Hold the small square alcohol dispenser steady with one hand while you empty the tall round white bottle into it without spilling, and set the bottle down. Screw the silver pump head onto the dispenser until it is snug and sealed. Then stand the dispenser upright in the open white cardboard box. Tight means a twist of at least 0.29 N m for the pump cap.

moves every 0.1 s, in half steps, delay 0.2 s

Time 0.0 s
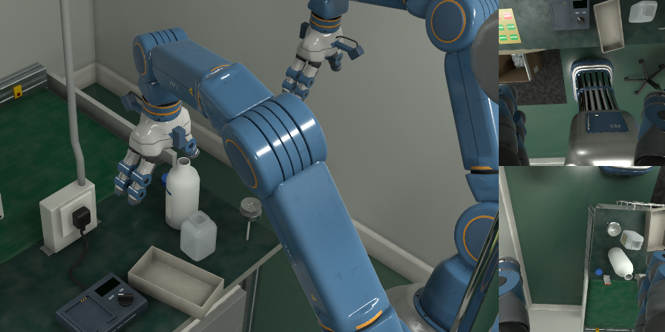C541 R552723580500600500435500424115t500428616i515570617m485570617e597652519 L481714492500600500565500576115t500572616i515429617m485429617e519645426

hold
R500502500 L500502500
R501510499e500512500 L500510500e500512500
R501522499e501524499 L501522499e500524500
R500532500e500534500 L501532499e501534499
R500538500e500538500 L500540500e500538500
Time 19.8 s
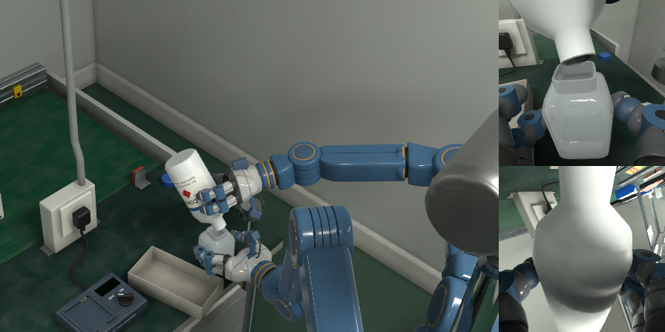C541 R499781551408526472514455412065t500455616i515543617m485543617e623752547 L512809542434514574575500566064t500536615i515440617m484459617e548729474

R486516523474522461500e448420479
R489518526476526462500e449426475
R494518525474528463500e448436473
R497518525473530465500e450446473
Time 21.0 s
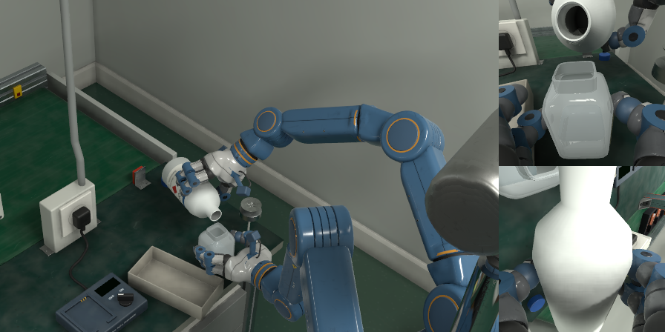C541 R497793565431569479436428473065t500455616i515543617m485543617e595726537 L512809542434514574575501566064t500536615i515440617m484459617e548729474

R493492513455526497500 L500502497499500501500
R492490511455526500500
R492488511455526500500 L499502499499500501500
R493488510455524500500
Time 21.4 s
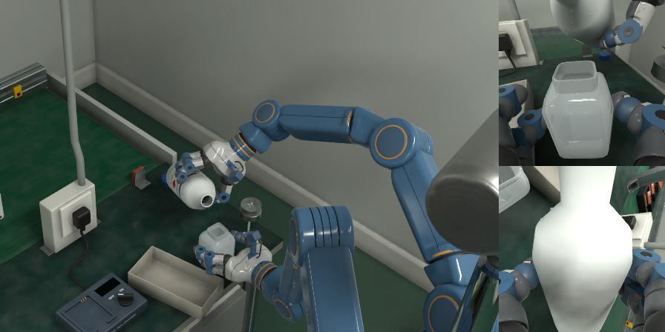C541 R495791569428562468432429517065t500455616i515543617m485543617e591734539 L512810542434514574575502566064t500536615i515440617m485459617e548730474

R493490510455524500500 L499502499499500501500
R492490511455526500500
R492490511455526500500
R492488511455526500500
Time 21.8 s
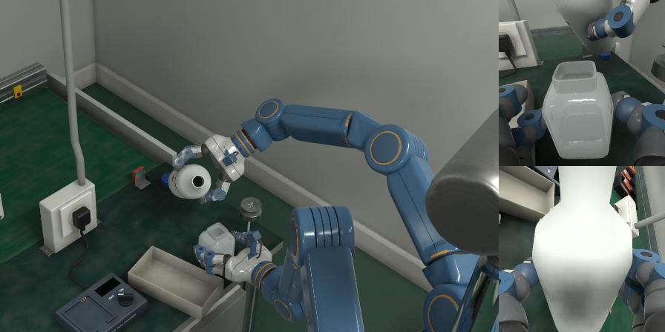C541 R494789571422551464437439548065t500455616i515543617m485543617e590738540 L512810542434514574575503566064t500536615i515440617m485459617e548730474

R492488511455526500500
R492490511455526500500
R492490511456526502500
R493494510456526502500
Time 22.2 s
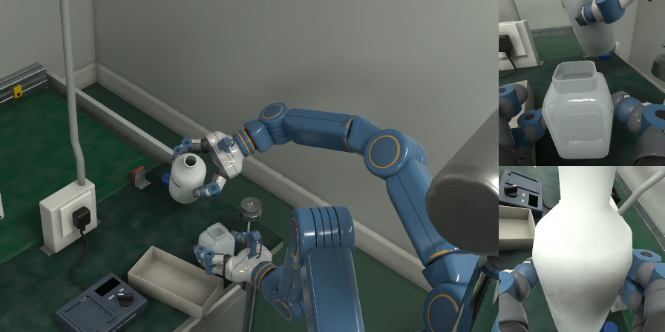C541 R492787574415539464450462577065t500455616i515543617m485543617e591742542 L512810542434514574575503566064t500536615i515440617m485459617e548730474

R493512510456524502500
R492534509460522500500
R494554506473516499500
R499560501486508500500
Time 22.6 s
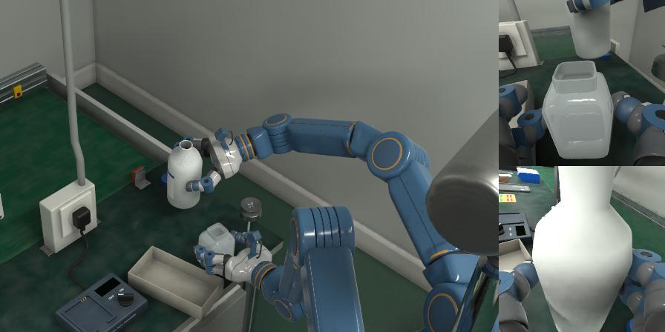C541 R490788576409527470466491594065t500455616i515543617m485543617e593745543 L512810542434514574575503566064t500536615i515440617m485459617e548730474

R500554500
R501542501500502500500
R500526500
R500512500
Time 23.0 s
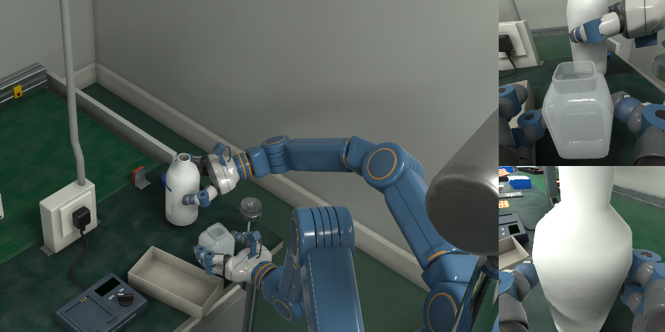C541 R490800576407524472471500596065t500455616i515543617m485543617e592753545 L512810542434514574575503566064t500536615i515440617m485459617e548730474

hold
R500500500
hold
hold
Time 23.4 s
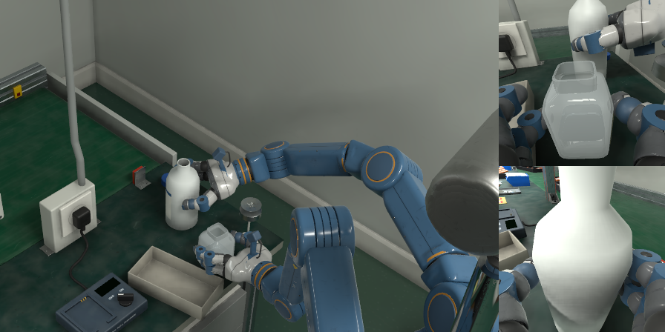C541 R490803577407524473472500596065t500455616i515543617m485543617e592756545 L512810542434514574575503566064t500536615i515440617m485459617e548730474

Rt500512498i500490499m500490499
Rt500499500i500499500m500499500
Ri500501500m500501500
Rt500499500i500501500m500501500
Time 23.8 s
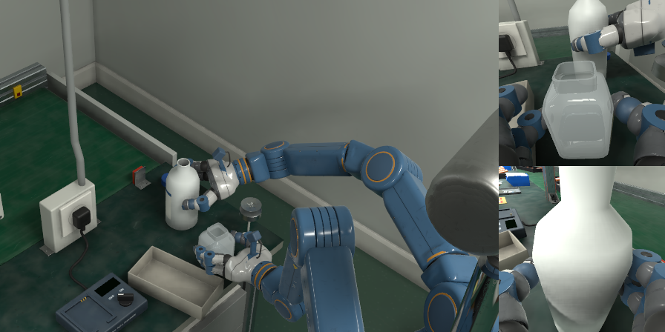C541 R490803577407525473472500596066t500455616i515543617m485544617e592756545 L512810542434514574575503566064t500536615i515440617m485459617e548730474

Rt500499500i500502500m500502500
Rt500498500i500502500m500502500
Rt500492500i500509500m500509500
Rt500491500i500510500m500509500
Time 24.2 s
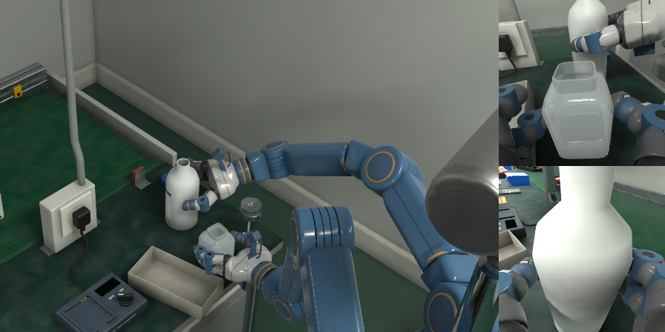C541 R490803577407525473472500596071t500452616i515545617m485546617e592756545 L512810542434514574575503566064t500536615i515440617m485459617e548730474

Rt500493500i500507500
Rt500497500
hold
hold
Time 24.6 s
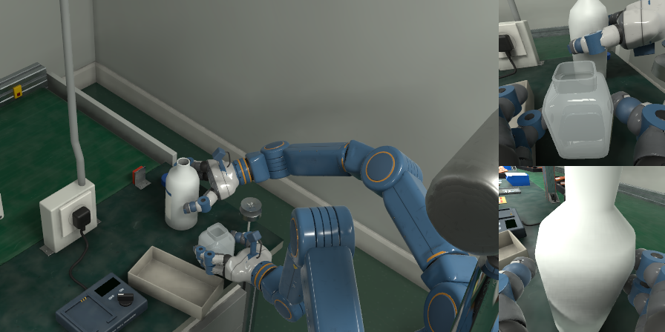C541 R490803577407525473472500596087t500444616i515554618m485554618e592756545 L512810542434514574575503566064t500536615i515440617m485459617e548730474

R506494500
R516484504
R528472508 L501502499
R540462511
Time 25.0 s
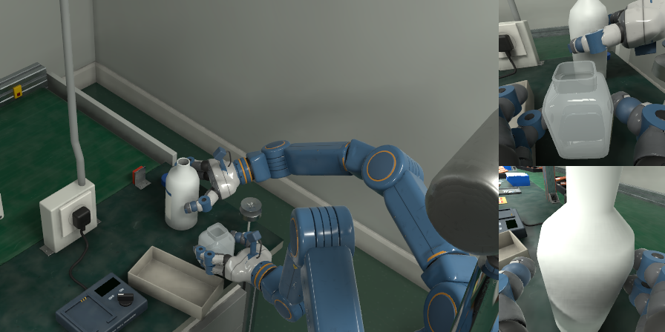C541 R491802577407525473472500596088t500444616i515554618m485555617e593755545 L512810542434514574575503566064t500536615i515440617m485459617e548730474

R555456510503498494500
R566454501506494483500
R571464485513488467500
R569480470520484452500
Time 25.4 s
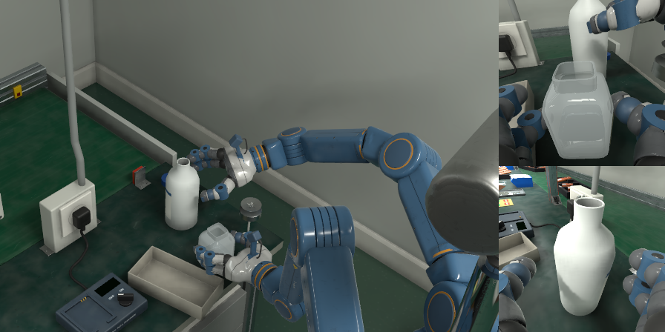C541 R501794579408528473471499596088t500444616i515554618m485555617e600747545 L512810542434514574575503566064t500536615i515440617m485459617e548730474

R566488461525480443500
R563490461528474443500
R555492467529466450500
R544496473532458462500
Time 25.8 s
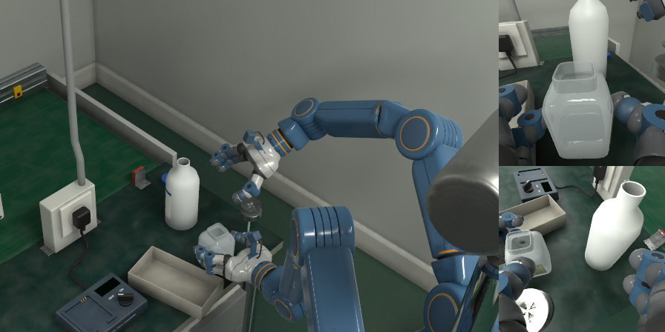C541 R517789571432566469456497590088t500444616i515554618m485555617e602721535 L512810542434514574575503566064t500536615i515440617m485459617e548730474

R530496479534450472500
R517496486531442480500
R508496491527438487500
R504500496525438491500 L500502500
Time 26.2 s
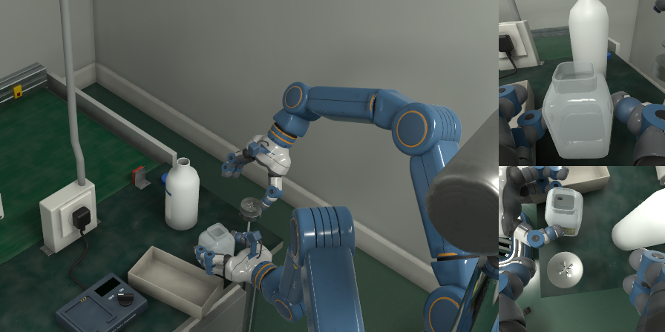C541 R524788567457585469430490571088t500444616i515554618m485555617e598716531 L512810542434514574575503566064t500536615i515440617m485459617e548730474

R501498496525438494500
R500498494524438496500
R501498493524438496500
R503498494524438496500
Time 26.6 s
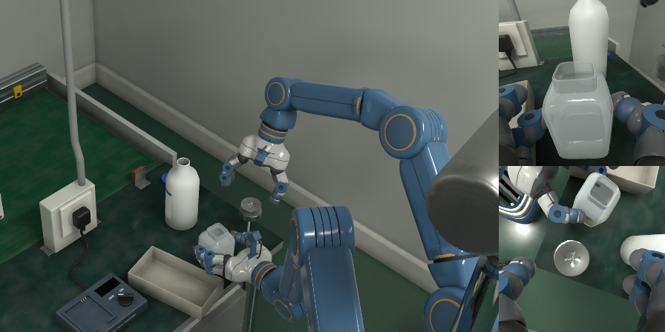C541 R525787566477593471405485529088t500444616i515554618m485555617e592717530 L512810542434514574575503566064t500536615i515440617m485459617e548730474

R501496496524438496500
R501498496524438496500
R503498494523440497500
R503498494521444496500
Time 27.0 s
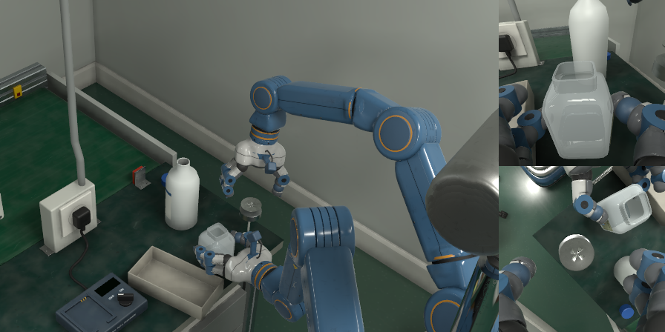C541 R526787565493598483404488473088t500444616i515554618m485555617e588715527 L512810542434514574575503566064t500536615i515440617m485459617e548730474

R501496496520452497500
R501498496516460498500
R500498497513470499500
R501498499508480497500
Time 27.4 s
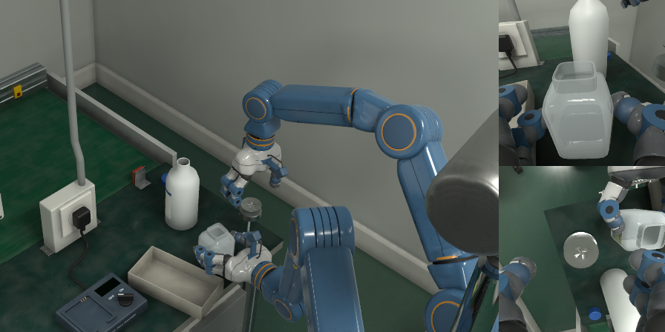C541 R526786564499600495421496438088t500444616i515554618m485555617e589712524 L512810542434514574575503566064t500536615i515440617m485459617e548730474

R501500499504488499500
R500500500503494500500
R500500500
hold
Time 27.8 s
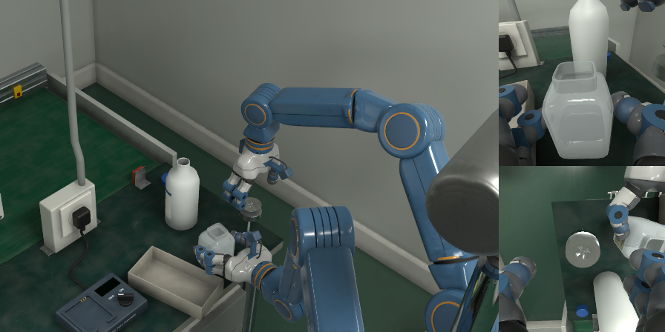C541 R526786563500600500428500430088t500444616i515554618m485555617e589711523 L512810542434514574575503566064t500536615i515440617m485459617e548730474

hold
R500516500t500505500i500496500m500495500
R500534500
R500544500t500505500i500495500m500495500
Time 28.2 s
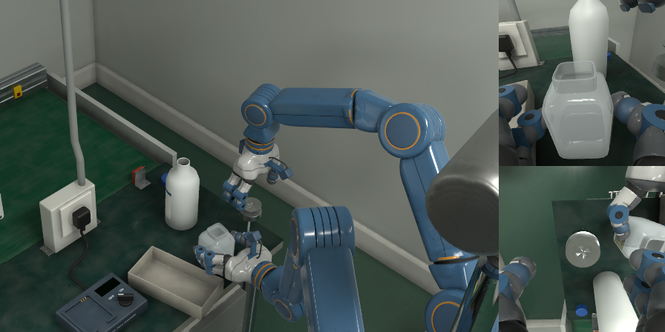C541 R526788563500600500429500430086t500445616i515554618m485554617e589711524 L512810542434514574575503566064t500536615i515440617m485459617e548730474

R500544500t500505500i500495500m500495500
R500538500t500505500i500495500m500495500
R500532500t500505500i500495500m500495500
R501524499t500505500i500495500m500495500
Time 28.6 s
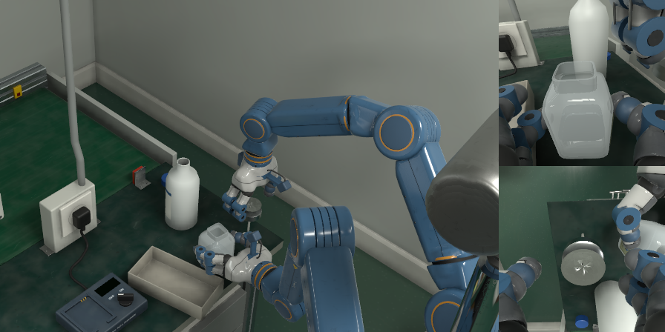C541 R526796563500600500429500430076t500450616i515549618m485549617e588713525 L512810542434514574575503566064t500536615i515440617m485459617e548730474

R500516500t500505500i500495500m500495500
Rt500505500i500495500m500495500
R500502500t500505500i500495500m500495500
Rt500505500i500495500m500495500
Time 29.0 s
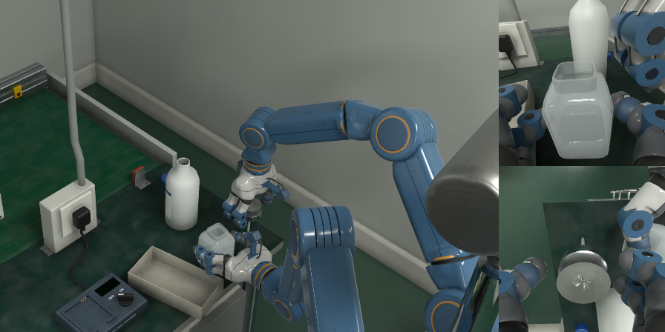C541 R526801563500600500429500430065t500456616i515543618m485543617e587715526 L512810542434514574575503566064t500536615i515440617m485459617e548730474

Rt500505500i500495500m500495500
Rt500505500i500495500m500495500
Rt500505500i500495500m500495500
Rt500505500i500495500m500495500
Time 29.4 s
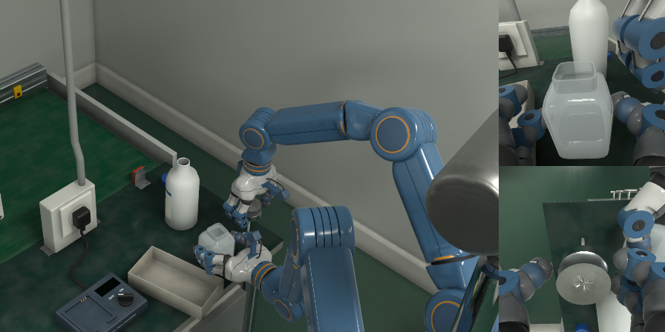C541 R526801563500600500429500430055t500461616i515538618m485538617e587715526 L512810542434514574575503566064t500536615i515440617m485459617e548730474

Rt500505500i500495500m500495500
Rt500499500i500494500m500499500
Rt500499500i500494500
Rt500508497i500495498m500493498
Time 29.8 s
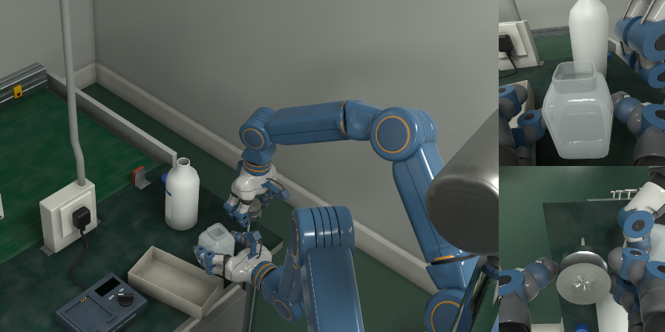C541 R526801563500600500429500430046t500465616i515533618m485535618e587715526 L512810542434514574575503566064t500536615i515440617m485459617e548730474

Rt500518494i500490496m500487496
R500498500t500523490i499485494m500483494
R500486500500492500500i499485494
R500470500500482500500i498484493m501482493
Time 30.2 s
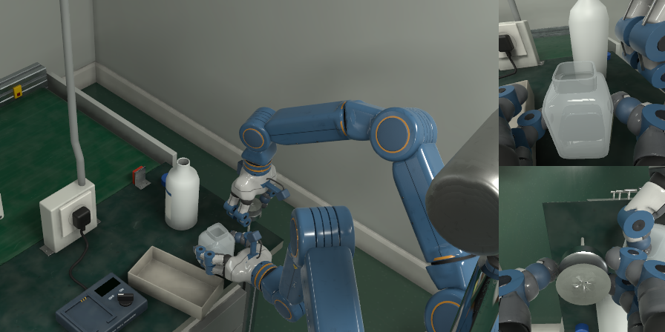C541 R526801563500600500429500430042t500467615i516531617m484533617e587715526 L512810542434514574575503566064t500536615i515440617m485459617e548730474

R500456500500474500500t500519492
R500444500500468500500
R500430500500458500500
R500420500499450499500
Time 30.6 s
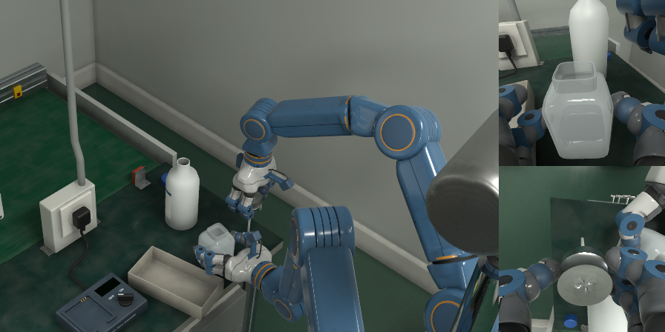C541 R526792563500600500443500418042t500468615i516531617m484533617e589712525 L512810542434514574575503566064t500536615i515440617m485459617e548730474

R500416497499448499500
R494424492500446500500
R479452479500446500500
R463484466500446500500
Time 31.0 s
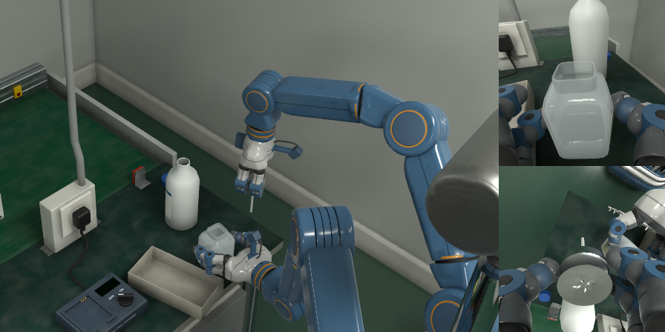C541 R526776563500600500473500404042t500468615i516531617m484533617e591710524 L512810542434514574575503566064t500536615i515440617m485459617e548730474

R454500458500446500500
R454500455500446500500
R454500455500446500500i497484494m503482494
R456502456500446500500
